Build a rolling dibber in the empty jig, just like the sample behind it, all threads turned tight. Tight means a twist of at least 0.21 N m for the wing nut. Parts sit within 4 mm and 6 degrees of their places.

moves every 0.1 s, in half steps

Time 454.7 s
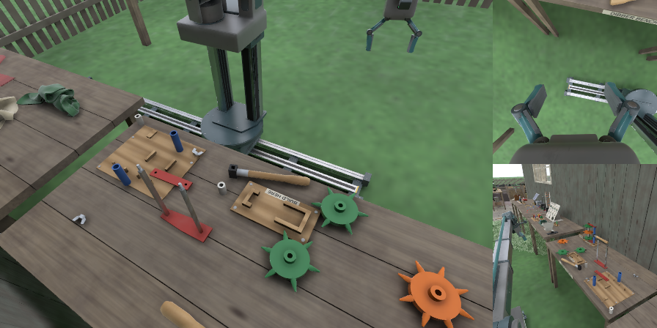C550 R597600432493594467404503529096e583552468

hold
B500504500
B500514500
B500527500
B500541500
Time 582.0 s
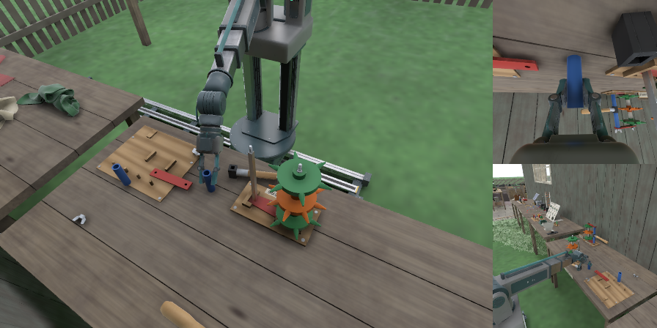C550 R462661372488573433598500481025e474615435

R502474500
R504448499
R512420496
R521404491
R534392485
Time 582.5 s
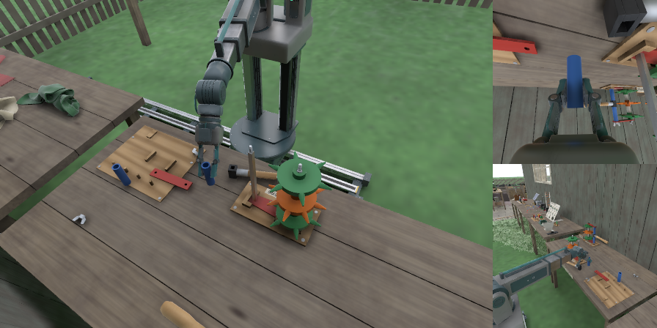C550 R463649372488573433598500481025e475607434

R544384482
R554378479498498500500
R559374476498496500500
R563370473498494500500
R567366473500494500500
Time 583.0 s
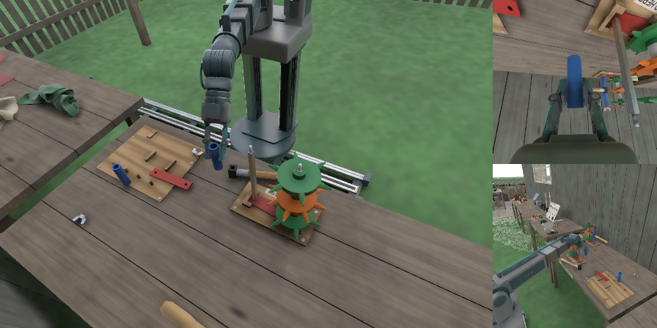C550 R474625367489573433599500483025e483588431

R569364473500492500500
R573362470500492500500
R575364470498490500500
R579370469498488500500
R578400467498482500500
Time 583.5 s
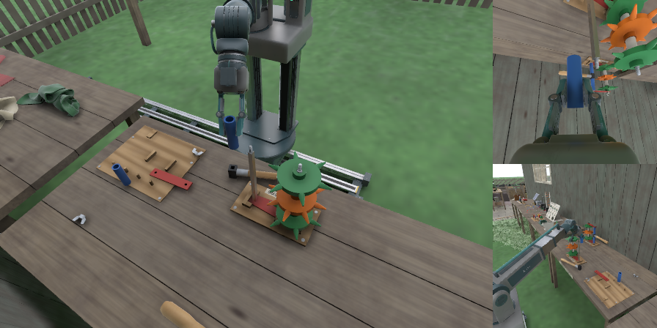C550 R488600362492573432599500489025e493566425

R576438468500478500500
R557482474500482500500
R536512485500488500500
R515518494
hold
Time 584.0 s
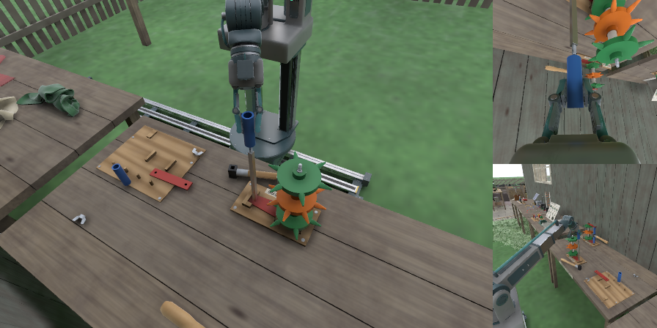C550 R497597358499573432600500498025e498561421

hold
R500502500
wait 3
R500504500
R500510500
R500518500
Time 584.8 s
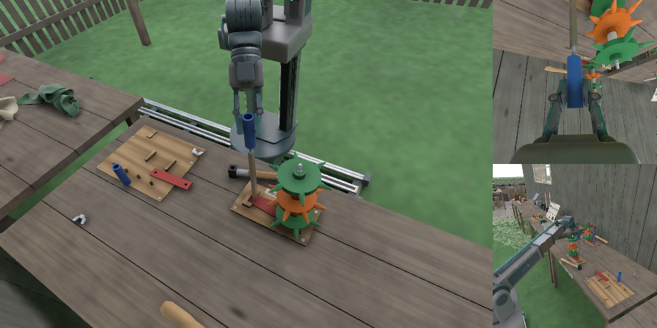C550 R497598358499573432600500498025e498562421

R500526500
R500532500
R500538500
R500548500
R498562500
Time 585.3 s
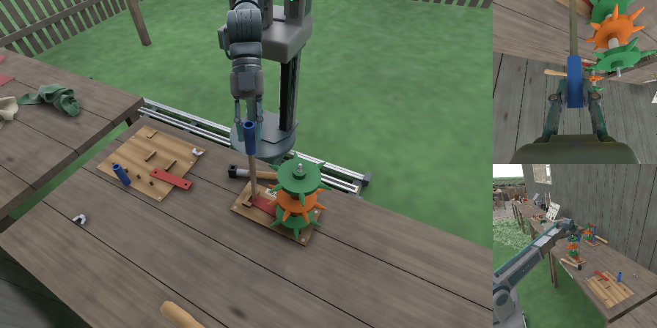C550 R497604358499573432600500498025e498567421

R498584500
R500604500
R500618500
R500624502
R500626502
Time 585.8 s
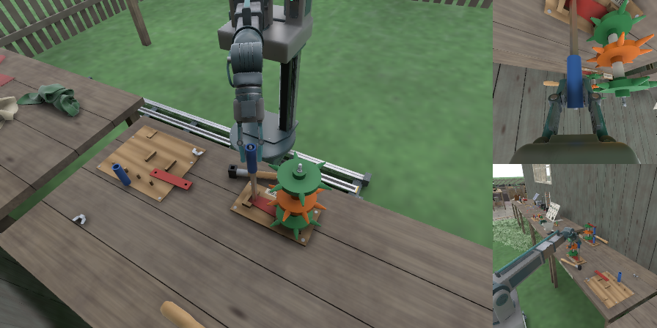C550 R497623358499573431600500498025e498583422

R500628502
R500628500
R500624500
R500612500
R500594502
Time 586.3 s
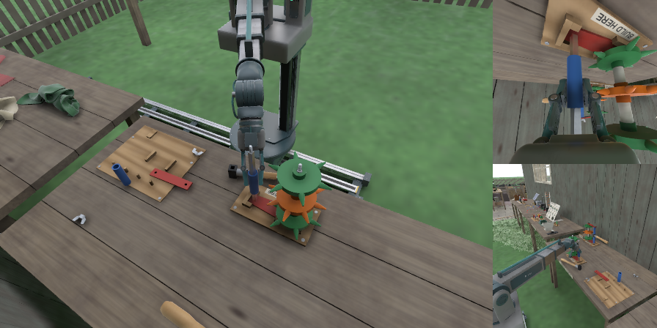C550 R497645358499573431600500498025e498604422

R500572502
R500552502
R500530500
hold
hold
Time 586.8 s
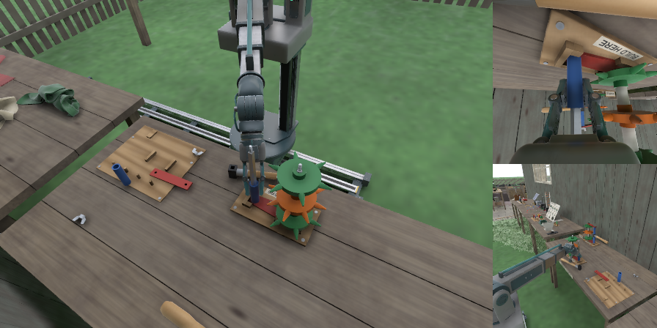C550 R497657358499573431600500498025e498612422

hold
R500502500502500500521
hold
hold
R500502500
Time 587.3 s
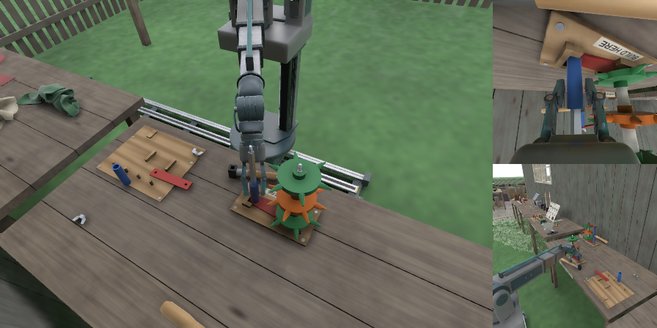C550 R497657358499573432600500498041e498612422

hold
hold
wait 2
R501476520
R500454544
R501430570504508499500
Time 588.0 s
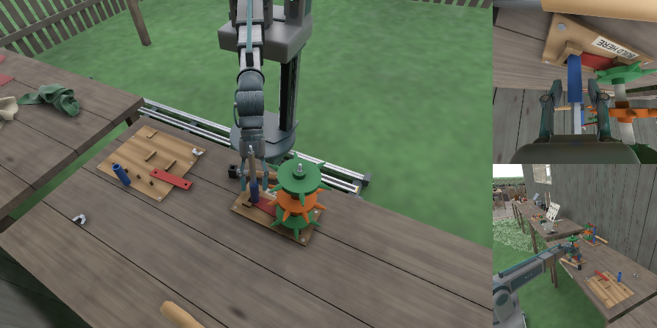C550 R497653361499573432600500498046e498610424

R502424587508520499500
R503442580516538496500
R503466568524554495500
R504488548527564492500
R503502536529570490500
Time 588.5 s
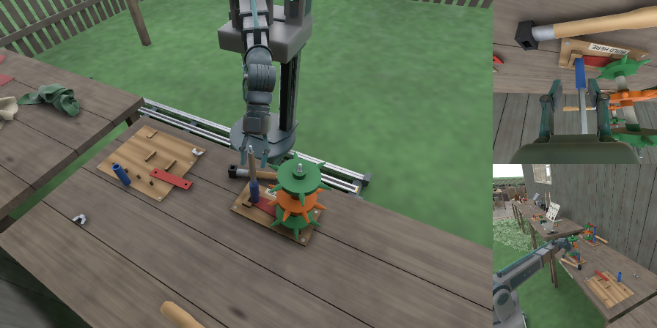C550 R498645375484581444596499471046e505599432

R503508526529572488500
R503514520528574486500
R504516516526572482500
R504518512524572481500
R504518512521572479500
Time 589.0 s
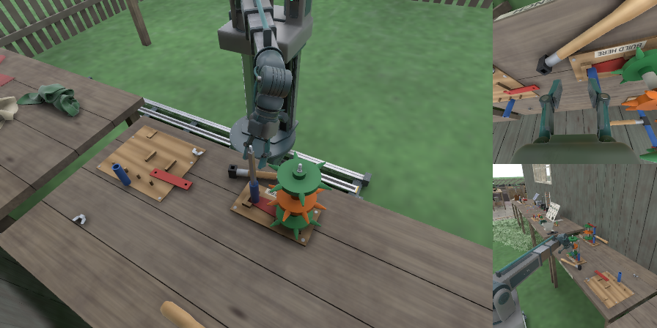C550 R498647379473591470571498430046e512596422

R505518509521572477500
R505518509519572473500
R505516509516572472500
R505516509512572472500
R505514507510572470500
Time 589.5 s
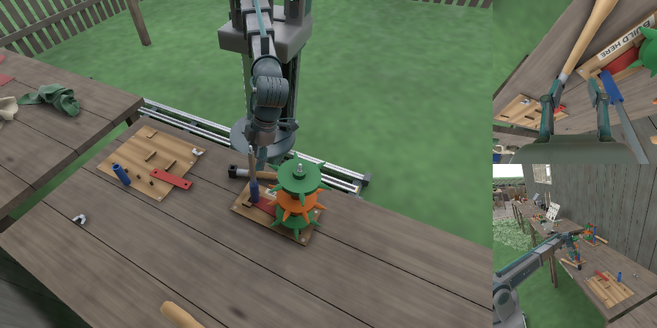C550 R499651380481598492530498405046e509595410

R507514507508572471500
R507514505506570469500
R505512505504564473500
R504510503501554478500
R503508504500536484500
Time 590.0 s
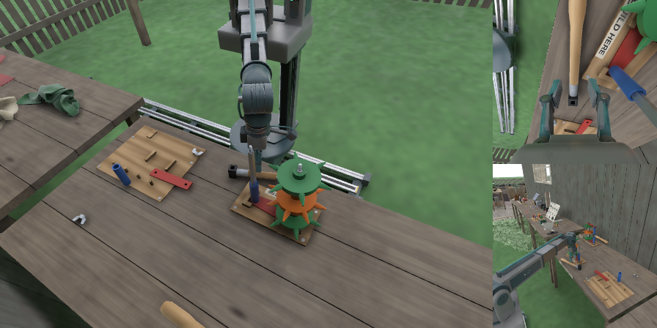C550 R500653381497600500488500401046e502596406

hold
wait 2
R502500500
hold
hold
R500520500
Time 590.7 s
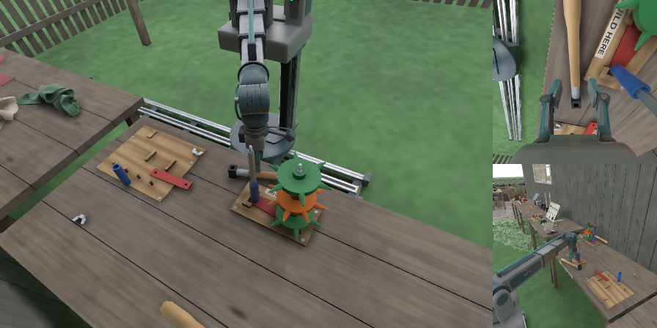C550 R500654382500600500482500402046e500597407

R500540500
R500564500
R500574500
R500570500
R500556500
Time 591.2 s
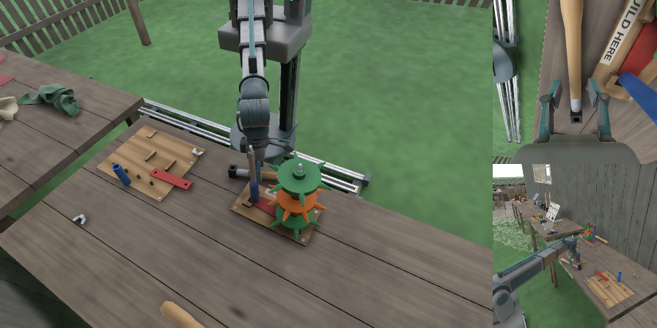C550 R500664382500600500482500402046e500606407

R500536500
hold
hold
R500502500500500500460
R500500500500500500460
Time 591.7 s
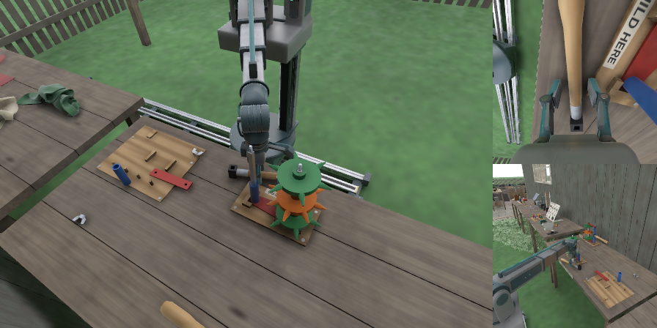C550 R500669382500600500482500402046e500610407

R500500500500500500460
R500500500500500500460
R500502500500500500464
R500500500
hold
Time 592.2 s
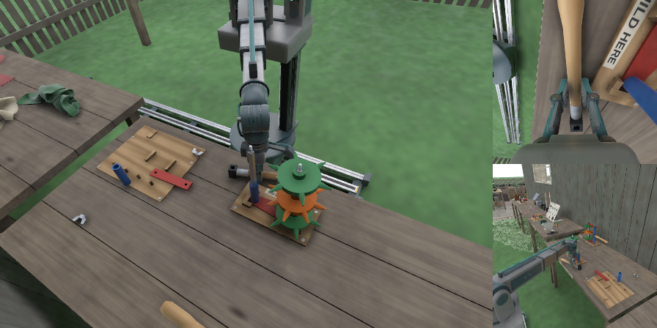C550 R500669382500600500482500402021e500610407

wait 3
R500476500500498500500
R498452498500492500500
R494424497500478500500
R487406496500462500500
R481398492500446500500
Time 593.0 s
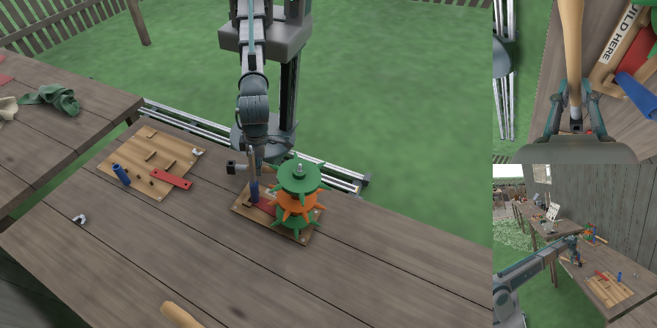C550 R500660381500600500491500400021e500602406

R477394491502436500500
R474396489502428500500
R472398490500426500500
R472402490500424500500
R472404490500424500500
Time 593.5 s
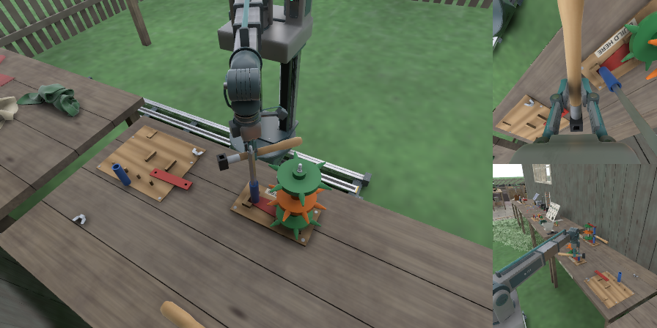C550 R495640379500600500536500407021e496585404

R472408490500424500500
R472408488502422500500
R472412488502422500500
R472414486502422500500
R472420486502424500500
